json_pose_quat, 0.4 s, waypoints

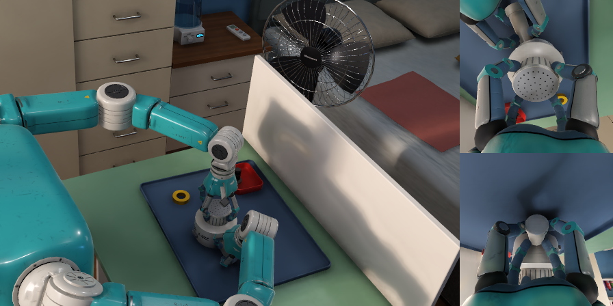R 532 -79 831, 5 51 -86, -65 67 36, 32, tips 0 -23 123, 25 0 123, 0 22 122, -22 0 122. L 541 4 899, 1 0 -100, -95 -31 -1, 63, tips 0 39 122, 40 0 123, 0 -38 122, -37 0 122. Base. Camera -166 -928 2002, 48 62 -62, 84 -53 12
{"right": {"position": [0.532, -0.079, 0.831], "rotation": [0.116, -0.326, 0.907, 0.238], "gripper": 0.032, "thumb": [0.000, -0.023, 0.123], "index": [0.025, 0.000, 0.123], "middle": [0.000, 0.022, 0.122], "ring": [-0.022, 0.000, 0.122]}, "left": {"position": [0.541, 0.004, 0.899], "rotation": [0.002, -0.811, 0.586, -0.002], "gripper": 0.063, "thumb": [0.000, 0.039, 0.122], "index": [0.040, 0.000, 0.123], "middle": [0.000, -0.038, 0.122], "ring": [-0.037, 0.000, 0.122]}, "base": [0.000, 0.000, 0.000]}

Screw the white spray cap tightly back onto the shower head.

{"right": {"position": [0.532, -0.078, 0.830], "rotation": [0.110, -0.328, 0.909, 0.231], "gripper": 0.017, "thumb": [0.000, -0.003, 0.113], "index": [-0.003, 0.000, 0.108], "middle": [0.000, -0.004, 0.107], "ring": [0.005, 0.000, 0.106]}, "left": {"position": [0.540, 0.003, 0.898], "rotation": [0.001, -0.542, 0.841, -0.002], "gripper": 0.048, "thumb": [0.000, 0.011, 0.112], "index": [0.000, 0.001, 0.105], "middle": [0.002, -0.002, 0.106], "ring": [-0.002, 0.001, 0.107]}}
